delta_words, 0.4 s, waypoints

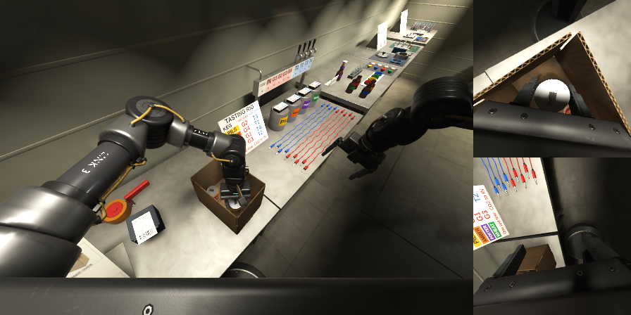R 369 453 347, -16 97 18, 66 24 -71, 110. L -4 634 267, 2 97 -24, -100 0 -7, 58. Base. Head 0 50. Camera 785, 0 77 64, 100 0 0

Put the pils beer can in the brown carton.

R right 0 open 1 L down 73 away 1 tipaway 0 close 6 B500500500 E499500
